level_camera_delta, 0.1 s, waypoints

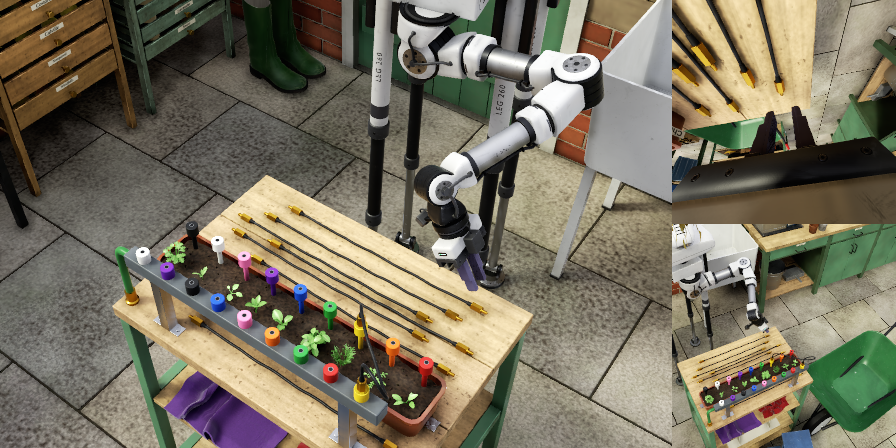R 260 1275 1080, 39 88 -27, 56 0 83, 23. Base. Camera 2199, -1 72 70, 100 1 0

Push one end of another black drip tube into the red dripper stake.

R502510499498506498500 B500501500
